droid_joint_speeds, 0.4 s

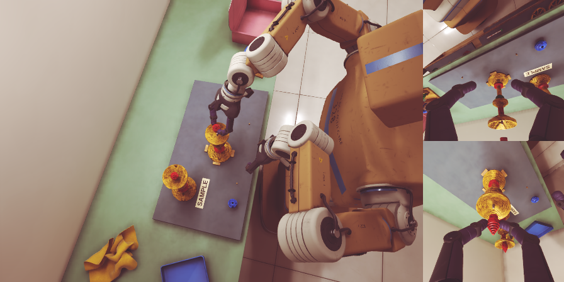R joints 135 -7 -107 67 -67 33 45, 471 19 1067, 30 23 -93, -60 80 0, 18, tips 0 -18 145, 0 17 146. L joints 132 17 -95 123 -69 17 80, 343 82 994, 27 -17 -95, 54 84 0, 60, tips 0 39 138, 0 -38 138. Torso joints 415. Base. Camera 393 382 1853, 11 -37 -92, -99 -9 -8

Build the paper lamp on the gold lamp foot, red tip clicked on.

[-0.10, 0.06, 0.04, 0.17, 0.04, -0.17, 0.08, 0.98, 0.000, 0.000, 0.000, 0.000, 0.000, 0.000, 0.00, 0.00, 0.00, 0.00, 0.00, 0.00, 0.00, 0.53, 0.000, 0.000, 0.000, 0.000, 0.000, 0.000, 0.000, 0.000, 0.000, 0.000]
